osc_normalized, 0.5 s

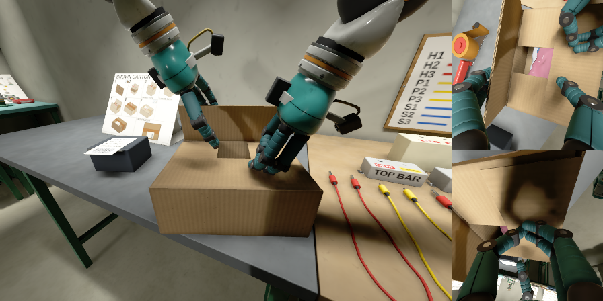R 442 -50 119, 21 35 -91, -98 8 -20, 0, tips 0 -9 143, 12 0 141, -12 2 146. L 515 40 170, 33 -40 -85, -94 -13 -30, 100, tips 0 57 145, 12 -59 146, -12 -61 146. Base. Head 2 25. Camera 199 3 258, 90 3 -43, 3 -100 0

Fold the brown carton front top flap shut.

[0.000, 0.000, 0.000, 0.000, 0.000, 0.000, 1.00, 0.000, 0.010, 0.003, 0.000, 0.000, 0.000, 0.000, 0.000, 0.000, -0.189, 0.025, -0.171, 0.025, 0.273, -0.132, -0.32, 0.000, 0.000, 0.000, 0.000, 0.017, -0.005, 0.000, 0.033, 0.001, 0.000, 0.000, 0.000, 0.000, 0.000]
